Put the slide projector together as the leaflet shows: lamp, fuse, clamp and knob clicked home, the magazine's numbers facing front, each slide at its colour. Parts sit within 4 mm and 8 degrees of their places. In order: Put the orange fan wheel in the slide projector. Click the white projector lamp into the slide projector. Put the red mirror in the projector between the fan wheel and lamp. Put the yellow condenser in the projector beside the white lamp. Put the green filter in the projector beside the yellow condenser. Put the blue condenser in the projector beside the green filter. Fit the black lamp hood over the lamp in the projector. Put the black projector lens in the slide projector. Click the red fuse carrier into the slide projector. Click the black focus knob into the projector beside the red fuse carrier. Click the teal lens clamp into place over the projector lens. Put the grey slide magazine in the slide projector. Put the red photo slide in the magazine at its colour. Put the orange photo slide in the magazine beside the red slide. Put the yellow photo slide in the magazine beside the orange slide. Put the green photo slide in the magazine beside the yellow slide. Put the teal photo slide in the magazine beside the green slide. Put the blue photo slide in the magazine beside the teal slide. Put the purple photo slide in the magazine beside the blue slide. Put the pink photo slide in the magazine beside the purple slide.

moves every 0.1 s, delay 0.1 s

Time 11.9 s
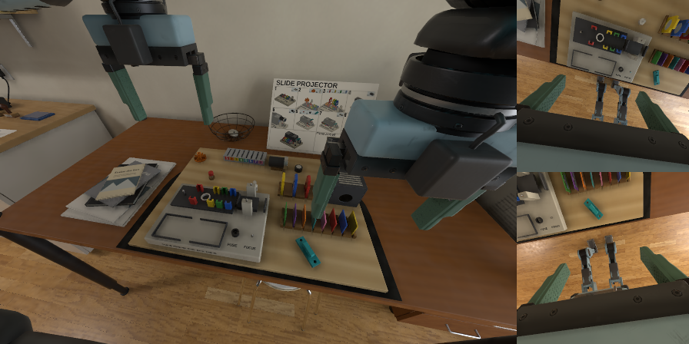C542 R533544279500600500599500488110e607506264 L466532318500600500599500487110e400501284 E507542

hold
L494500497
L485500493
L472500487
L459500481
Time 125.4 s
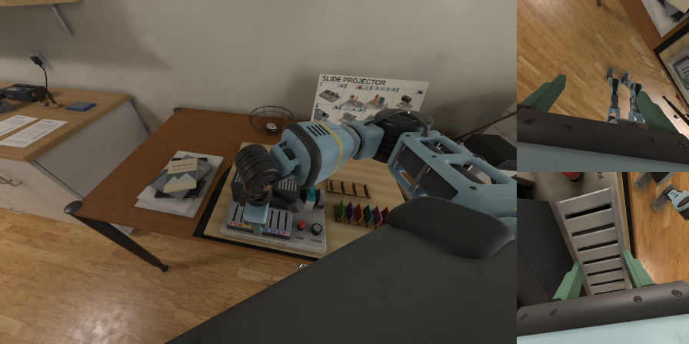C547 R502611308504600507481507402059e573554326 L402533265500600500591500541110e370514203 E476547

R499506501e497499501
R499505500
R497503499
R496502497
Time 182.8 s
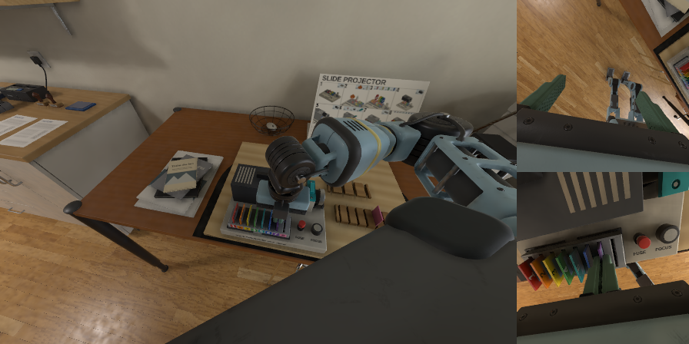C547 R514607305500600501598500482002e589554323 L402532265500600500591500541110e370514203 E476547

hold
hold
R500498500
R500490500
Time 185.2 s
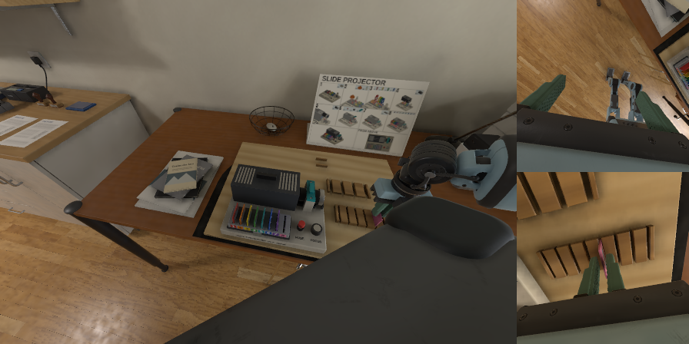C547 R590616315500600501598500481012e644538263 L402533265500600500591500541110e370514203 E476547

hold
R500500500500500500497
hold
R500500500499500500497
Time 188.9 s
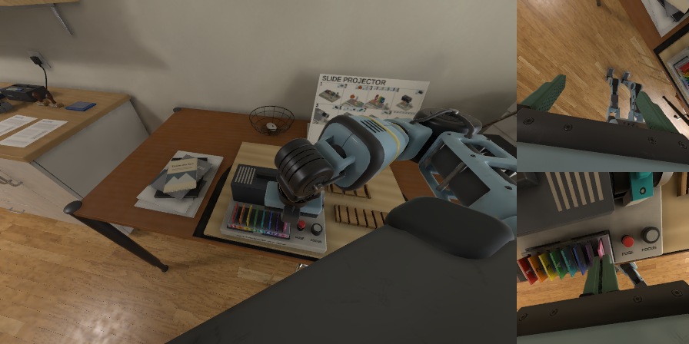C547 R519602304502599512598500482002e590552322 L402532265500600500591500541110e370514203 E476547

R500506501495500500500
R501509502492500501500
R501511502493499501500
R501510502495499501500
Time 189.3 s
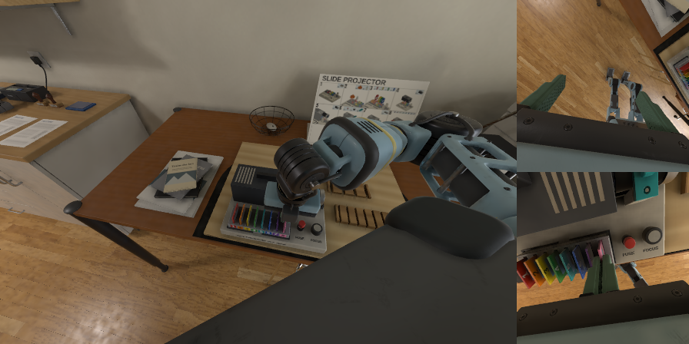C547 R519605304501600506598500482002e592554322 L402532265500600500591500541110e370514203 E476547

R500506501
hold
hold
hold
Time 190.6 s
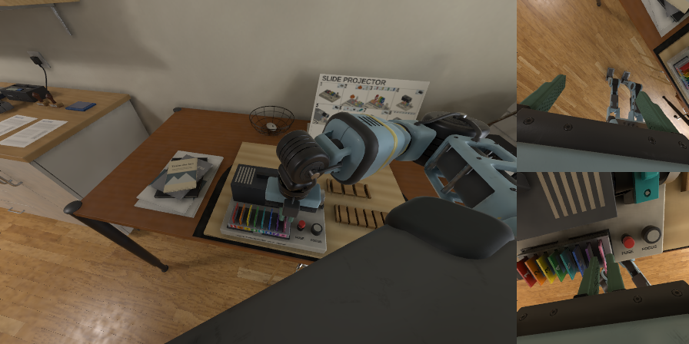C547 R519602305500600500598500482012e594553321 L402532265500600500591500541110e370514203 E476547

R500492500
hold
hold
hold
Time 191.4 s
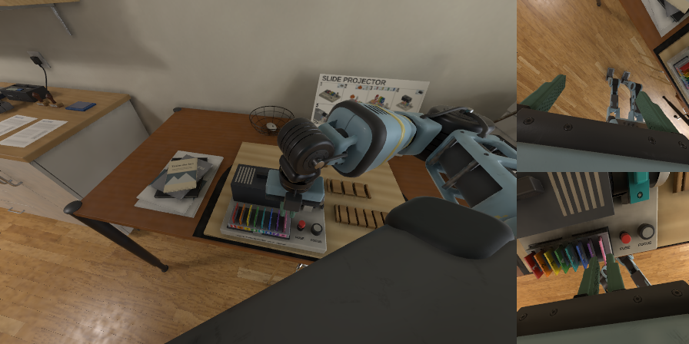C547 R519598305500600500598500482012e593551322 L402532265500600500591500541110e370514203 E476547

R500480501500500500540
R500465500500500500540e498479502
R500454500500500500540e496472502
R500449501500500500536
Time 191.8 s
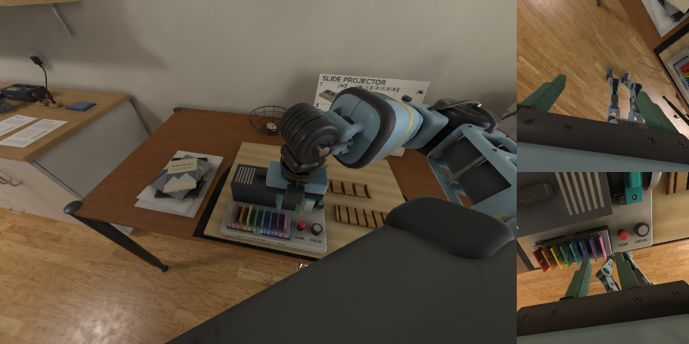C547 R519589305500600500598500482044e593546322 L402532265500600500591500541110e370514203 E476547

R500451500
R500462500e495474499
R500475500e499475497
R500488500e500487498
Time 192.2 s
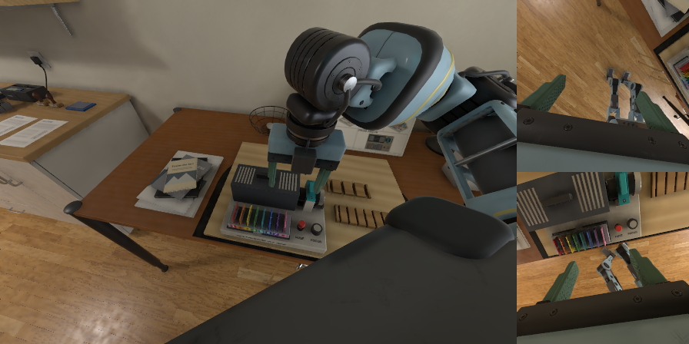C547 R519568305500600500598500482080e591534322 L402532265500600500591500541110e370514203 E476547

Re500495499
hold
hold
hold
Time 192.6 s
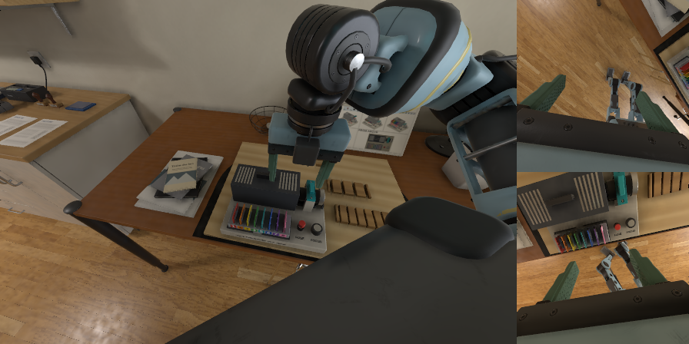C547 R519565304500600500598500482080e591530322 L402532265500600500591500541110e370514203 E476547

hold
hold
hold
hold
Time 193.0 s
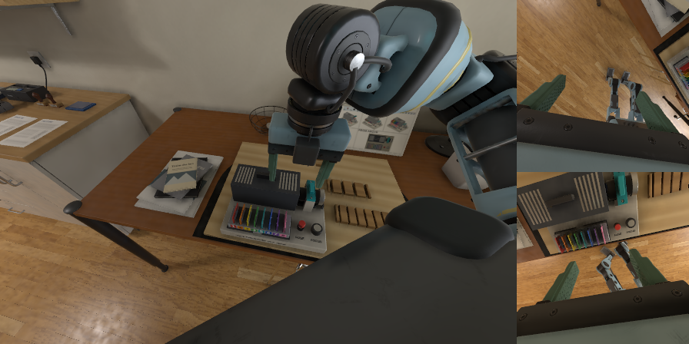C547 R519565304500600500598500482080e591530322 L402532265500600500591500541110e370514203 E476547

hold
hold
hold
hold
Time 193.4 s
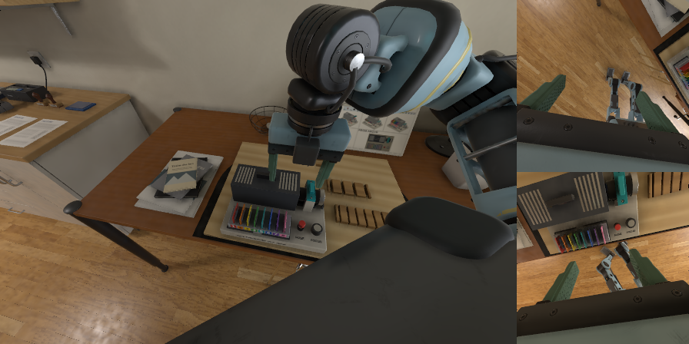C547 R519565304500600500598500482080e591530322 L402532265500600500591500541110e370514203 E476547

done
